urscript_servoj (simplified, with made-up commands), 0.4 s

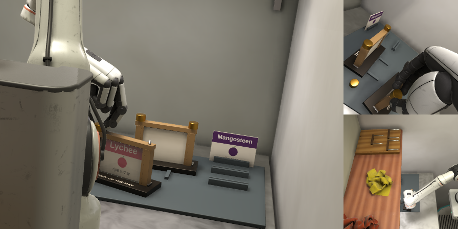R joints -23 23 96 -66 93 96, 602 73 150, 1 -5 -100, 6 -100 5, 17, tips 22 47 176, 33 86 178, 9 84 178, -14 61 79, -31 60 72. Torso joints 555. Base. Camera -702 -246 563, 96 11 -27, 14 -98 12
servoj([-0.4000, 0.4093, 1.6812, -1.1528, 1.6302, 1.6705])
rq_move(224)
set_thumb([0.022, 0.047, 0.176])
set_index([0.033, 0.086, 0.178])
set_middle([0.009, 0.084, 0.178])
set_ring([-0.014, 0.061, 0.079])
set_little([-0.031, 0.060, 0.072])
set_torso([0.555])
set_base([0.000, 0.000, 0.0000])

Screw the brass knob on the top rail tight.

servoj([-0.2906, 0.6984, 1.2271, -1.1650, 2.3103, 1.8143])
rq_move(251)
set_thumb([0.023, 0.062, 0.171])
set_index([0.032, 0.077, 0.175])
set_middle([0.008, 0.078, 0.174])
set_ring([-0.015, 0.062, 0.079])
set_little([-0.030, 0.059, 0.073])
set_base([0.000, 0.000, -0.0005])
